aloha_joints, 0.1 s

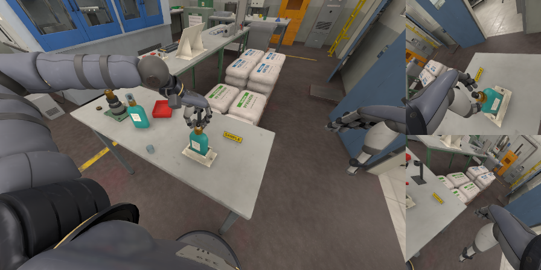R joints 85 56 -47 134 -100 100 -117, 415 -177 1157, 3 9 -100, 98 17 5, 96, tips 15 -12 123, 21 106 124, 4 106 125, -13 107 122, -28 104 102. L joints 130 66 -121 128 94 -50 19, 446 193 1062, 1 0 -100, -74 67 0, 34, tips 16 -22 124, 24 -72 125, 6 -71 125, -10 -40 66, -22 -39 59. Torso joints 687. Camera 122 32 1397, 61 27 -74, 40 -92 0
[2.262, 1.158, -2.113, 2.225, 1.640, -0.874, 0.325, 0.36, 0.016, -0.022, 0.124, 0.024, -0.072, 0.125, 0.006, -0.071, 0.125, -0.010, -0.040, 0.066, -0.022, -0.039, 0.059, 1.489, 0.977, -0.813, 2.347, -1.737, 1.744, -2.034, 1.00, 0.015, -0.012, 0.123, 0.021, 0.106, 0.124, 0.004, 0.106, 0.125, -0.013, 0.107, 0.122, -0.028, 0.104, 0.102, 0.687]

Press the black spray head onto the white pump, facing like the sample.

[2.111, 1.179, -1.960, 2.134, 1.856, -0.917, -0.105, 0.36, 0.016, -0.023, 0.124, 0.023, -0.072, 0.125, 0.006, -0.072, 0.125, -0.010, -0.040, 0.065, -0.022, -0.040, 0.059, 1.489, 0.978, -0.813, 2.348, -1.736, 1.744, -2.034, 1.00, 0.015, -0.012, 0.123, 0.021, 0.106, 0.124, 0.004, 0.106, 0.125, -0.013, 0.107, 0.122, -0.028, 0.104, 0.102, 0.687]
